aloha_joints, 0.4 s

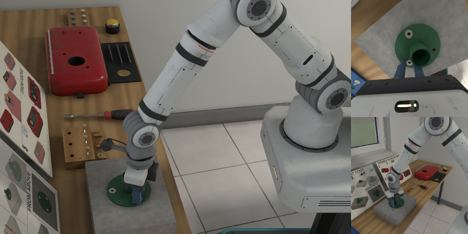R joints -19 39 110 0 31 36, 536 168 82, 0 0 -100, -29 -96 0, 21. Torso joints 507. Base. Camera 573 1061 1065, -10 -77 -63, -100 6 7
[-0.340, 0.686, 1.915, -0.001, 0.542, 0.631, 0.19, 0.507, 0.000, 0.000, 0.000]

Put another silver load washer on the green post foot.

[-0.339, 0.659, 1.917, -0.002, 0.567, 0.626, 0.29, 0.507, 0.000, 0.000, 0.000]
